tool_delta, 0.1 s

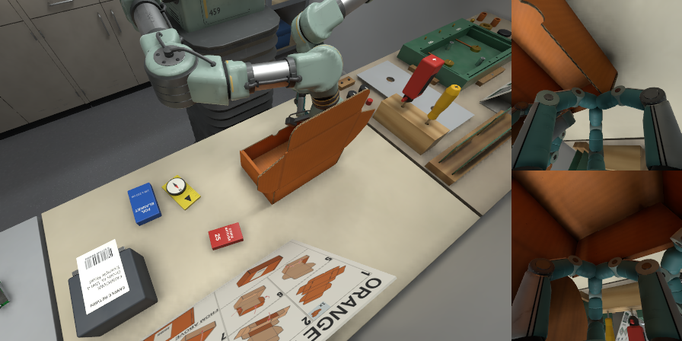R 212 507 435, 35 94 3, 40 -18 90, 0, tips 0 -9 129, 4 3 129, -8 2 129. L 155 508 509, 9 94 -34, -40 35 85, 4, tips 0 8 126, 3 -5 131, -13 -9 132. Base. Camera 578, 1 84 55, 100 -1 0

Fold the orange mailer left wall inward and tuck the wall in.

R504497514501500500502t500500502i503500501m500499501 L497502519499500500498t500504505i498504498m504504498 B500500500
